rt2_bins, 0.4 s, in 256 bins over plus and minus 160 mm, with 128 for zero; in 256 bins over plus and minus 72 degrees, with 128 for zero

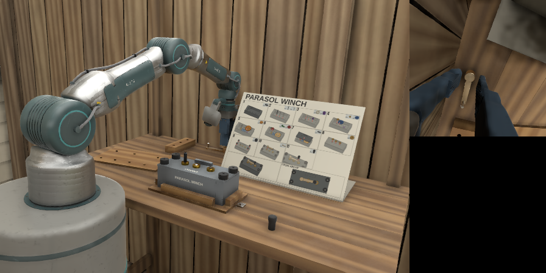R 761 117 47, -3 -1 -100, -97 -26 3, 34. Base. Camera -322 -802 465, 70 66 -27, 70 -72 4

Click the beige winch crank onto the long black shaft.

0 130 127 107 128 128 130 159 128 128 128
